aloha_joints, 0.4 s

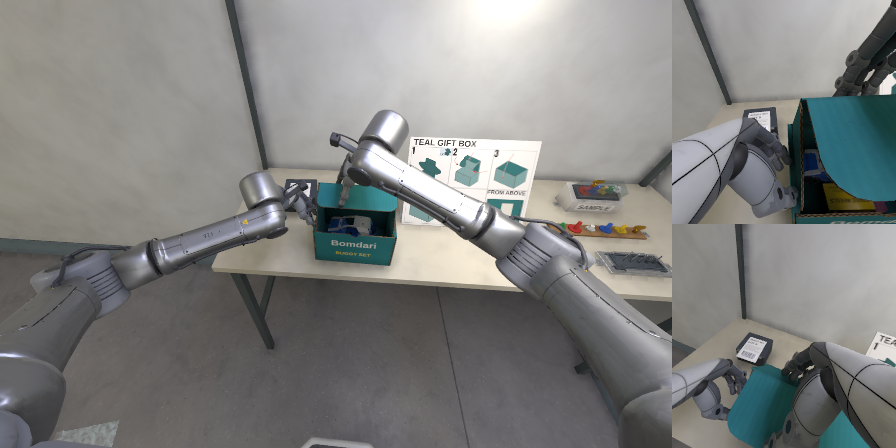R joints 59 23 -50 95 42 -81 76, 702 43 1076, -15 34 -93, 99 1 -16, 86, tips 10 0 133, 25 101 136, 7 102 135, -11 103 131. L joints 42 43 -54 102 33 -59 91, 703 127 968, 2 -50 -87, -96 -26 12, 30, tips 15 -28 134, 25 -73 135, 7 -74 135, -12 -75 131. Torso joints 837. Base. Head 5 46. Camera 135 8 1537, 69 6 -72, 9 -100 0
[0.737, 0.747, -0.943, 1.777, 0.573, -1.036, 1.594, 0.29, 0.015, -0.028, 0.134, 0.025, -0.073, 0.135, 0.007, -0.074, 0.135, -0.012, -0.075, 0.131, 1.037, 0.409, -0.873, 1.649, 0.739, -1.412, 1.324, 0.83, 0.010, 0.000, 0.133, 0.025, 0.101, 0.136, 0.007, 0.102, 0.135, -0.011, 0.103, 0.131, 0.837, 0.000, 0.000, 0.000, 0.087, 0.800]

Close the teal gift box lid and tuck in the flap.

[0.730, 0.739, -0.949, 1.766, 0.554, -1.029, 1.596, 0.29, 0.015, -0.027, 0.134, 0.025, -0.073, 0.135, 0.007, -0.074, 0.135, -0.012, -0.075, 0.131, 0.881, 0.428, -0.974, 1.784, 0.337, -1.269, 1.411, 0.82, 0.010, 0.000, 0.133, 0.025, 0.101, 0.136, 0.007, 0.101, 0.136, -0.011, 0.102, 0.131, 0.837, 0.000, 0.000, 0.000, 0.087, 0.800]
